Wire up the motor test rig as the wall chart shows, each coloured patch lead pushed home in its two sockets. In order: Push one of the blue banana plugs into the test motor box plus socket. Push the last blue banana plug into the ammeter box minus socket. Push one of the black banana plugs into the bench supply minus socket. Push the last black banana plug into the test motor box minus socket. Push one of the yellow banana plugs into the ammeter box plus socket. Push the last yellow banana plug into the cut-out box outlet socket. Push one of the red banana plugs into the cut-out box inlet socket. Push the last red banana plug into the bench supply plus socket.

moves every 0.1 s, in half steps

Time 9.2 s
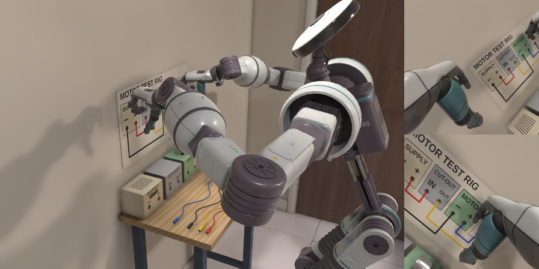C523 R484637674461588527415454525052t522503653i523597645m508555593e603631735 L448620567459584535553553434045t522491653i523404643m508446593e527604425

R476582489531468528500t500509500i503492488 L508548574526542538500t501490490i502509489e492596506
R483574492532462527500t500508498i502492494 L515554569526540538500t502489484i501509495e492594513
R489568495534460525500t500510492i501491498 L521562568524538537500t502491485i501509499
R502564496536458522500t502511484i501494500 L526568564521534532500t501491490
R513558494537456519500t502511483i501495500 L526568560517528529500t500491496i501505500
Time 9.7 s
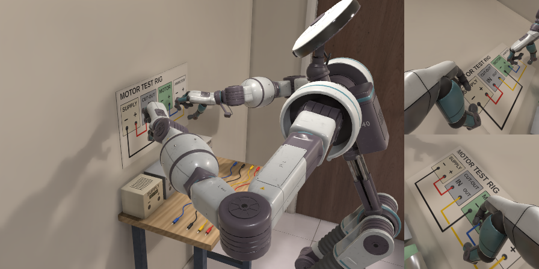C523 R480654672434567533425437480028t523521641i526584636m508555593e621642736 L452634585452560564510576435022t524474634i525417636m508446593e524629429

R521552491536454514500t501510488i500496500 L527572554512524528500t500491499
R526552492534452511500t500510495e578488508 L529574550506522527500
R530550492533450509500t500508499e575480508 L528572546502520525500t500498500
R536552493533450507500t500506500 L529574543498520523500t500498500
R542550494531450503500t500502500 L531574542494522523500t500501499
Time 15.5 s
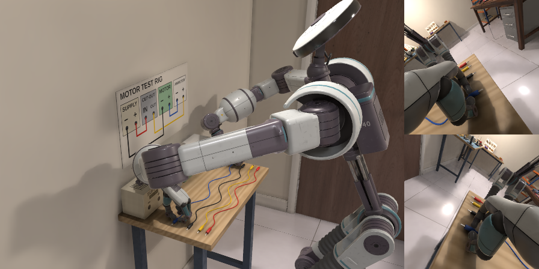C523 R540731691501600500587499450000t524543633i527572634m509554593e607632736 L477731575500600499412500548000t524457633i527428635m509445593e475628497

Rt500502499i500499500m500500498 L498508501t500498498i500502499m500500498
Rt501505497i501496498m500499496 Lt501495497i501504498m500501496
Rt501507497i501494498 Lt501493497i501506498
Rm500500496 Lm500500496
Rt501506498i501494498m500500496 Lt501494498i501506498m500500496
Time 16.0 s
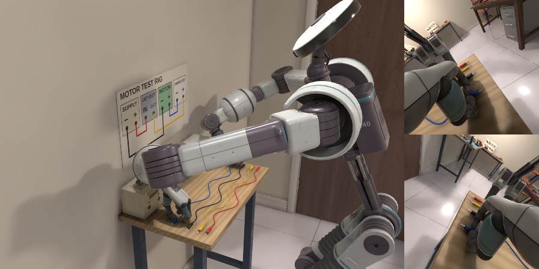C523 R540731690501600500587499450000t524544632i527571633m509554589e607633735 L477731575500600499412501548000t524456632i527429634m509446589e475628497

Rm500500496 L497504499t501494498m500500496
R498500501t501506498m500500496 L497498499i501506498m500500496
R498492501m500500496 L498490501t501493497m500500496
R498474501e503482505 L498474501i501507497m500500496e499480498
R501458497500496500500t501507497i501493498m500500496e503474505 L501460502500504500500
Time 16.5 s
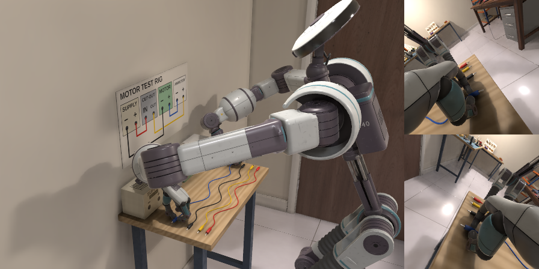C523 R539729691501600500587499450000t524544632i527570634m509554582e608631736 L476729575500600499412501548000t524456632i527430634m509446582e475627496

R501454494500478500500 L505450504500522500500m500499497
R501464490500458500500 L509452511500540500500
R498474487500444500500t501508497i501493496m500502499 L511460519500552500500
R497482485500440500500 L514472524498558501500
R497486485500438500500e462486490 L521482532498556501500
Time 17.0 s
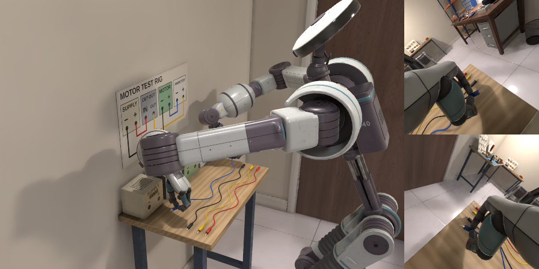C523 R539720688500600500599500485000t524545632i527570635m509556579e603627735 L479718579500600500434500575000t524456632i527430634m509445579e473620502

R499486484502438499500e462482490 L524488537498550501500
R499490481502438499500e457470490 L525494534500530500500
R498492479502440499500e455460490 L519498528500512500500
R497492478500440500500e462466490 L508498516
R498492479500440500500e472478490
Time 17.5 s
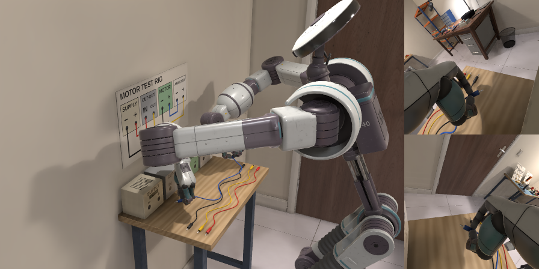C523 R539717684501600500592500539000t524545632i527570635m509556579e593619733 L483716586500600500454500589000t524456632i527430634m509445579e471620512

R500498478500440500500e477486491
R499498477500440500500e477486491 L502500499
R498498472500440500500
R496498469501446502500
R495498467501468502500
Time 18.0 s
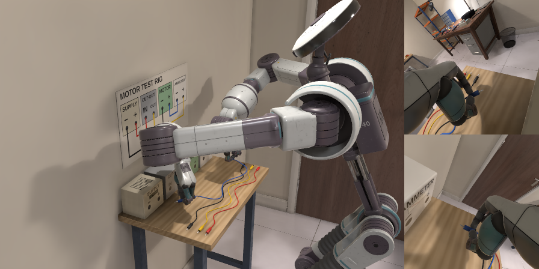C523 R538716677501600500559500581000t524545632i527570635m509556579e587616731 L483716586500600500454500589000t524456632i527430634m509445579e471620512

R498500468500488500500
R498500479500498500500
hold
Rt501507498i502492496
hold
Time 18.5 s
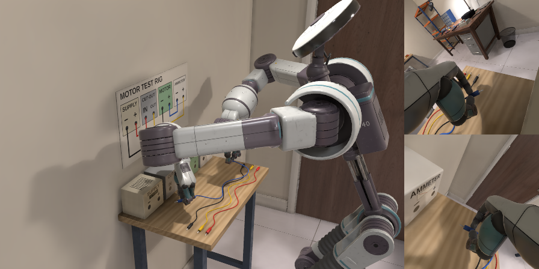C523 R538716673501600500554500584000t524545633i527570635m509556579e584616729 L483716586500600500454500589000t524456632i527430634m509445579e471619512

R498502501
R484506508500502500500
R465514519
R444520528500504500500
R433522533501506502500e474502486
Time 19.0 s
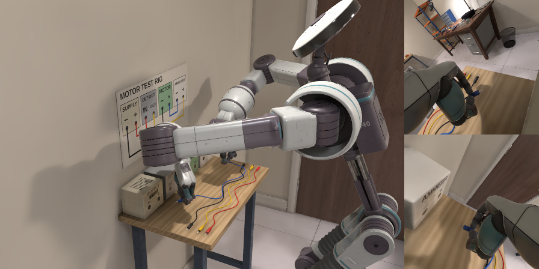C523 R531719676501600500556499583000t524546633i528570636m509556579e582617728 L484716586500600500454500589000t524456632i527430634m509445579e471619512

R434518534
R443512531501502502500
R461506524
R474500515
Ri501491494
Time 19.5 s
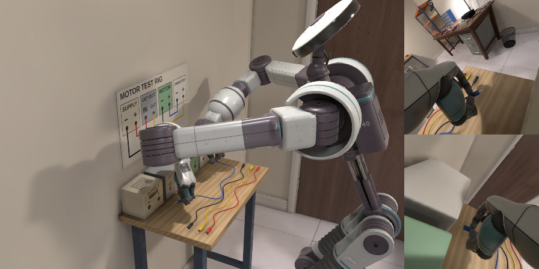C523 R518722683501600500558499582000t524546633i528570636m509556579e577618725 L483716586500600500454500589000t524456632i527430634m509445579e471619512

R497500502
hold
hold
R488500503
R477498508
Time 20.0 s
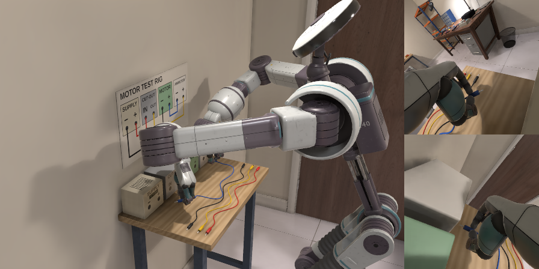C523 R517722683500600501558499582000t524545633i527570635m509556579e577618725 L483716586500600500454500589000t524456632i527430634m509445579e471619512

R477498508
R484500508
R488500508
R492500506
hold
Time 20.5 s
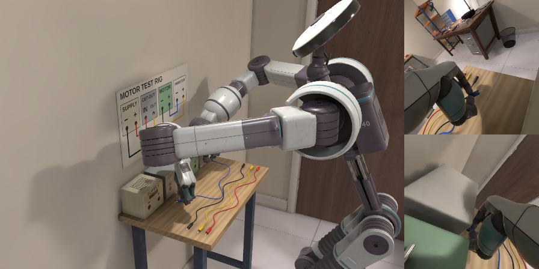C523 R513722685500600500558499582000t524545633i527570635m509556579e575617724 L483716586500600500454500589000t524456632i527430634m509445579e471619512

hold
hold
Rt502511495i503487492m500500501
R498500501t503517491i504482488
R498500501500502500500
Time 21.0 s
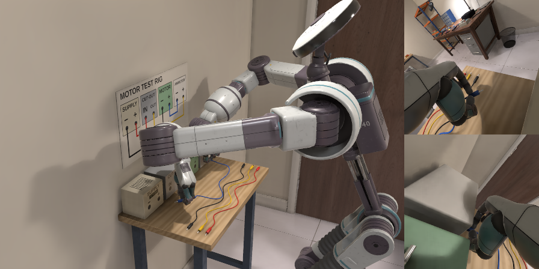C523 R513722685500600501558499582000t524546633i528570635m509556580e575618724 L483716586500600500454500589000t524456632i527430634m509445579e471619512

Rt503517491i503481488m500500499
R495500503500502500500
R489500505500504500500
R481500511500504500500
R477500513500504500500
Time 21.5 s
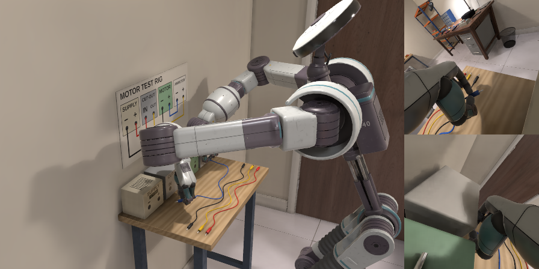C523 R511722687500600501560499580000t523546633i527570636m509556579e574618723 L484716586500600500454500589000t524456632i527430634m509445579e471619512

R474500512
R474500512
Rt505518490i504481488
R482500509499502498500
hold
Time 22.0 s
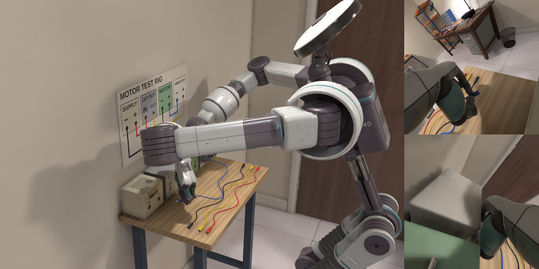C523 R509722687498600502560500580000t520547632i527570636m509556579e574618723 L484716586499600500454500589000t524456632i527430634m509445579e471619512

L497504502
hold
R489500505
R494500502
R499500498
R503500498
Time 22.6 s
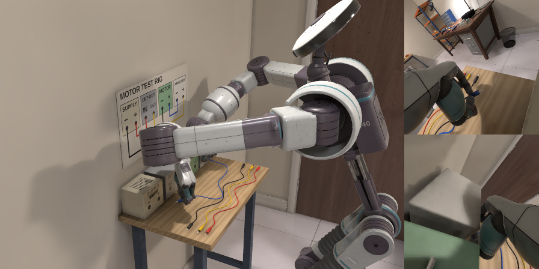C523 R509722687498600502561500580000t521547633i527570636m509556579e574618723 L483716586500600500454500589000t524456632i527430634m509445579e471619512

R503500498
hold
hold
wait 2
R503502498
hold
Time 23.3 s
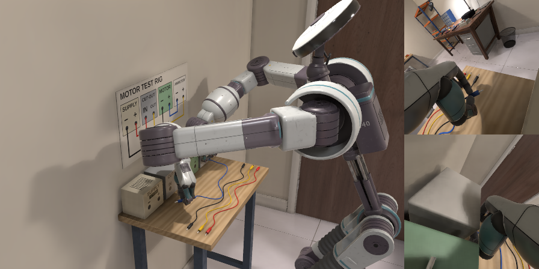C523 R510722687499600501561500579000t522547633i528570636m509556579e574618723 L483716586500600500454500589000t524456632i527430634m509445579e471620512

hold
hold
hold
R503502498
R505502497t503518490i503482488 Lt502493498m500499500
hold
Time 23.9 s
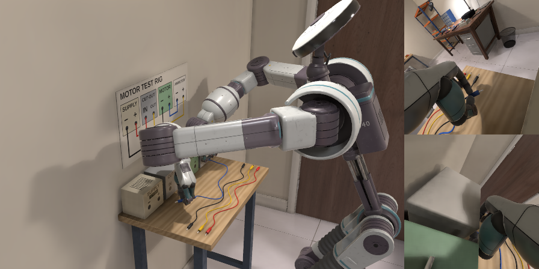C523 R510722687500600501561500579000t523547633i529570636m509556579e574618723 L483716586500600500454500589000t524456633i527430634m509444579e471620512

hold
R503500498
hold
R503500498499500498500
hold
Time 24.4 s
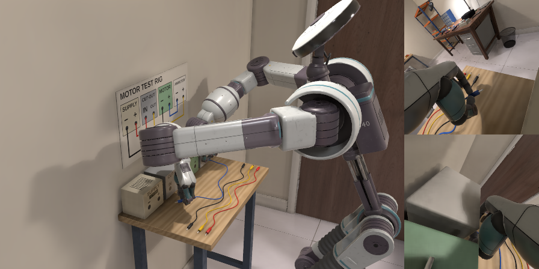C523 R510722687500600500561499579000t523547633i529569636m509556579e574618723 L483716586500600500454500589000t525456633i527430634m509444579e471620512

hold
Rt502513493i501487493
R502500499t501504498i500496498
Rt500499500i500501500
hold
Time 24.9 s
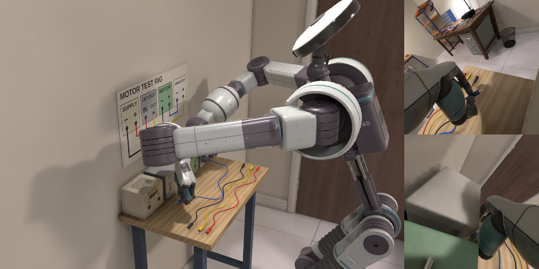C523 R510722687500600500561499579000t523545633i529571636m509556579e574618723 L484716586500600500454500589000t525456633i527430634m509444579e471620512

R505492497t500499500i500501500e500488500
R512480492t500499500i500501500
R523466487t500496500i500503500
R537460483t501493500i499507500m500499505
R551460476t501491500i498509499m500498509e522472514
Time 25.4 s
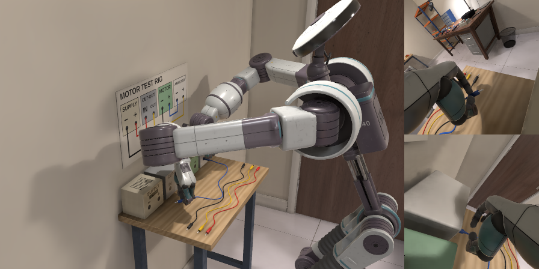C523 R516714684500600501561500579005t523540633i529576636m509555582e577614725 L483716586500600500454500589000t525456633i527430634m509444579e471619512

R562468466t501494500i498506499m500498509e514456510
R558480468i498503499m500500507e509462506
R547488476m500501505e508480504
R527496487i499500500
Rm500500502
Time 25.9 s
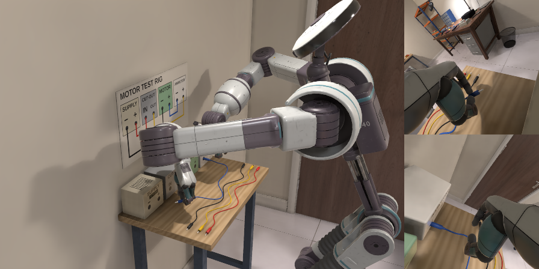C523 R528710678500600501561500579012t524536633i526581635m509554592e580608727 L484716586500600500454500589000t525456633i527430634m509444579e471620512

hold
Rm500500501
hold
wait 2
R498500501
hold
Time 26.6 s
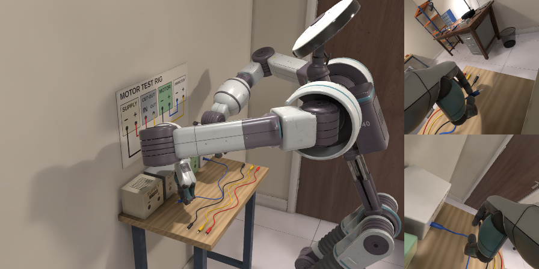C523 R528710678500600500561499579012t524535633i526581635m509554593e580608727 L484716586500600500454500589000t525456633i527430634m509444579e471620512

hold
hold
R512500511500508500500
R525500527500516500500 L501498502
R541500543500528500500 L510490515500502500500
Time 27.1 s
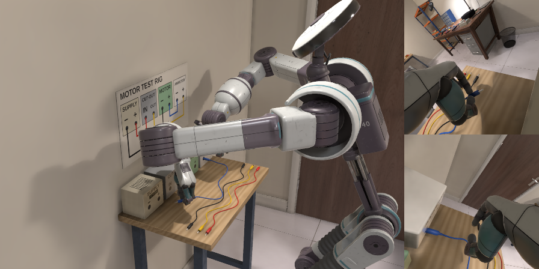C523 R531710681501600500567499574012t524535633i526581635m509554593e583608729 L484716586500600500454500589000t525456633i527430634m509444579e471620512

R550500553500538500500 L520478530500506500500
R557500560500548500500 L531466547500514500500e495482549
R558502562500556500500 L540458560498520501500e493470569
R556504559500560500500 L549448573497526499500e494442595
R555508557500560500500 L557444582499532498500e500432611
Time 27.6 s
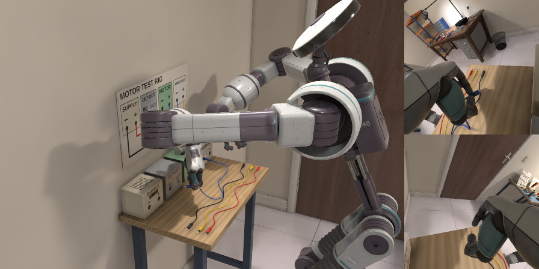C523 R545711696500600501594500535012t524535633i526581635m509554593e602610736 L493705601500600499469500595000t525456633i527430634m509444579e469613527

R554510555500560500500 L560438590500538500500e508418620
R553514554499560498500 L563446590500542500500e516434621
R553516554499560498500 L565470594500544500500e526452632
R552520557500558500500 L567502597499544498500e536464640
R557524560500558500500 L564532596501542497500e540488632
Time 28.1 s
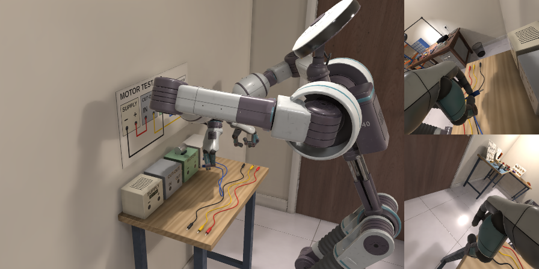C523 R559715711500600501598500482012t524535633i526581635m509554593e623613741 L510698626500600499507501600000t525456633i527430634m509444579e474597560

R558522562500554500500 L561548594502540499500
R555522557500542500500 L558562586502536499500
R546518547500530500500 L554560581503532501500
R535514534500516500500 L546552568503524501500t501492496i501506497
R524510525 L538542557503516501500
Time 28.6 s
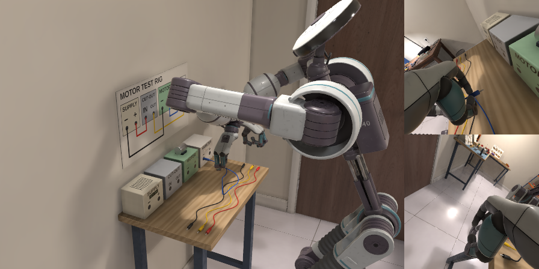C523 R571720724500600500589500454012t524535633i526581635m509554593e641615742 L524712648500600499535501594000t525456633i527430634m509444579e486606588

R512504514 L527530540503508501500e522542536
L519522528e510552515
L509514513e501540502
Re496492501
hold
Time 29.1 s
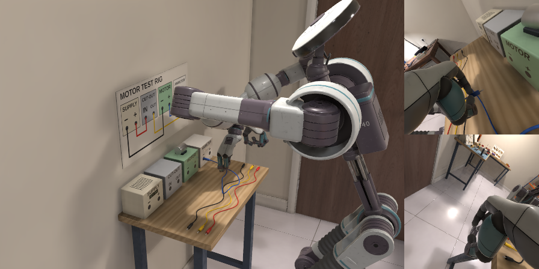C523 R572720725500600501589500454012t524535633i526581635m509554593e642615742 L527716653500600500537500593000t525455633i527430635m509444579e489615593

hold
hold
hold
L482506512e498520494
L462514523e498528494
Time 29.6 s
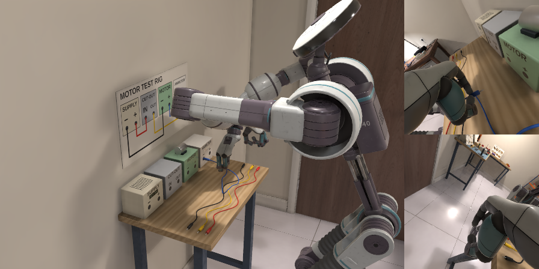C523 R572720725500600501589500454012t524535633i526581635m509554593e642614742 L525717654500600500537500593000t525455633i527430635m509444579e489616593

L445522532e501528497
L432524538e502528499
L431520537e503520501
L439512531e503510505
L457504522
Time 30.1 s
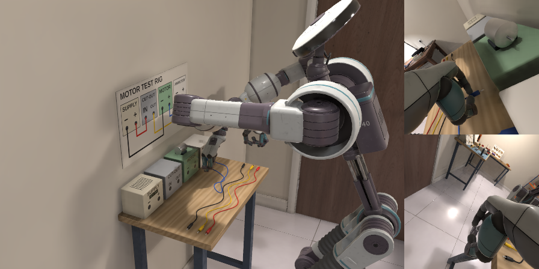C523 R572720725501600501589500454012t524535633i526581635m509554593e642614742 L509721663500600499537500593000t525455633i527430635m509444579e489622593

L473502513
L487500506
hold
L500500500501502502500
hold
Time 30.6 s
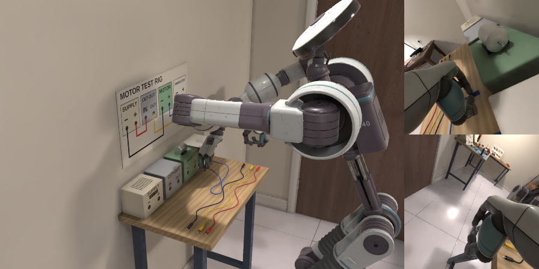C523 R572720725501600501589500454012t524535633i526581635m509554593e642614742 L506722664500600500538500593000t525455633i527430635m509444579e489622593

L497500499
L491500504e500510500
L483500507e501516497
L482502509e501514497
L486500507
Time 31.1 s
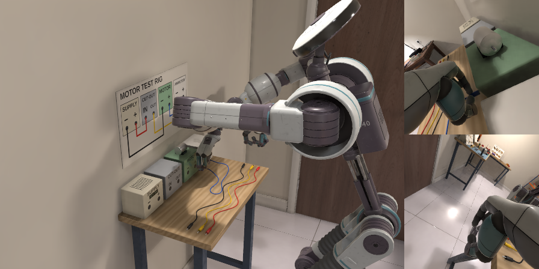C523 R572720725501600501589500454012t524535633i526581635m509554593e642614742 L503722665500600500538500593000t525455633i527430635m509444579e489623592

L489502505
L492498506
L495500503
hold
hold
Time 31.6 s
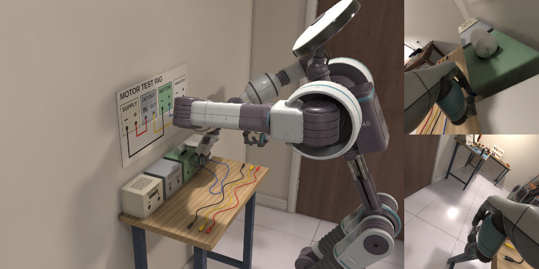C523 R572720725501600501589500454012t524535633i526581635m509554593e642614742 L502722666500600500538500593000t525455633i527430635m509444579e489624592

hold
Lt501489495i502512494m500500501
L499500503t502484492i503516491
L499500503500498500500i504517490
L499500503500496500500t502483491i503518489m500500499
L495500503500494500500e501510497
